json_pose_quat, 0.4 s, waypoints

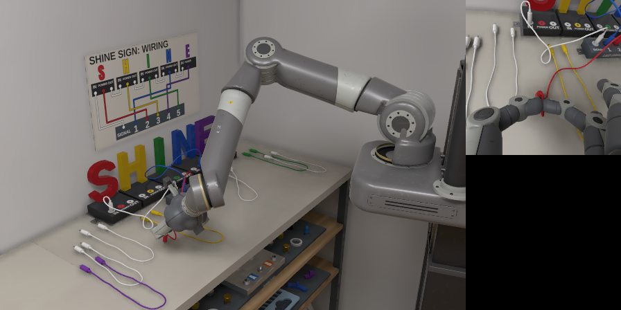R 635 168 66, 58 -41 -71, -47 -88 12, 0, tips 0 -11 159, 30 95 176, 0 7 160, -30 95 176. Base. Camera 57 1248 804, 31 -86 -40, -94 -34 -1
{"arm": {"position": [0.635, 0.168, 0.066], "rotation": [0.145, 0.901, -0.203, 0.355], "gripper": 0.000, "thumb": [0.000, -0.011, 0.159], "index": [0.030, 0.095, 0.176], "middle": [0.000, 0.007, 0.160], "ring": [-0.030, 0.095, 0.176]}, "base": [0.000, 0.000, 0.000]}

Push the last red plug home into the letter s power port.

{"arm": {"position": [0.612, 0.175, 0.032], "rotation": [0.143, 0.902, -0.194, 0.358], "thumb": [0.000, -0.003, 0.154], "middle": [0.000, -0.005, 0.153]}}
